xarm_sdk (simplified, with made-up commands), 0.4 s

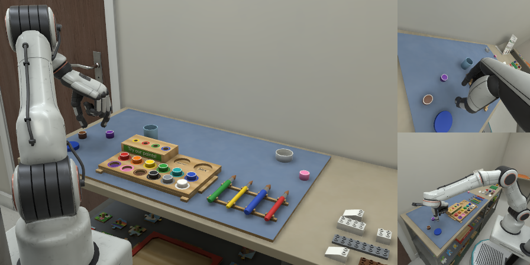R 612 309 98, -2 0 -100, 51 -86 -1, 24, tips 21 35 176, 22 98 178, 9 62 106, -14 57 94, -30 56 85. Base. Camera -509 -580 677, 84 37 -41, 41 -91 1
arm.set_servo_cartesian([611.7, 309.1, 98.1, -179.3, 0.8, 30.6])
arm.set_gripper_position(151)
arm.move_thumb(21.2, 34.8, 176.5)
arm.move_index(21.7, 98.5, 177.9)
arm.move_middle(9.2, 62.2, 105.8)
arm.move_ring(-14.4, 57.0, 94.0)
arm.move_little(-30.3, 55.5, 84.9)
base.move(0.0, 0.0, 0.0)

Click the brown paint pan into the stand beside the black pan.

arm.set_servo_cartesian([644.3, 382.9, 75.1, -179.6, 0.6, 31.4])
arm.set_gripper_position(152)
arm.move_thumb(21.3, 34.3, 175.8)
arm.move_index(21.5, 98.3, 177.8)
arm.move_middle(9.1, 62.2, 106.0)
arm.move_ring(-14.5, 57.1, 93.8)
arm.move_little(-30.0, 55.6, 84.9)
base.move(0.1, 0.0, 0.0)
